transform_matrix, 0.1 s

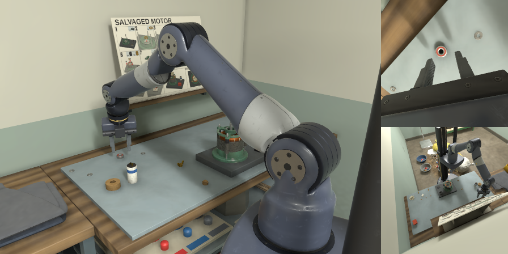R 692 -183 56, 17 -18 -97, -72 -70 0, 42. Base. Camera -21 580 514, 46 -82 -35, -87 -49 0
matrix: 0.674 -0.719 0.172 0.692 -0.695 -0.695 -0.183 -0.183 0.251 0.003 -0.968 0.056; gripper: 0.042
base: 0.000 0.000 0.000

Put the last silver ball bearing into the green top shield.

matrix: 0.631 -0.756 0.176 0.701 -0.728 -0.655 -0.205 -0.187 0.270 0.001 -0.963 0.050
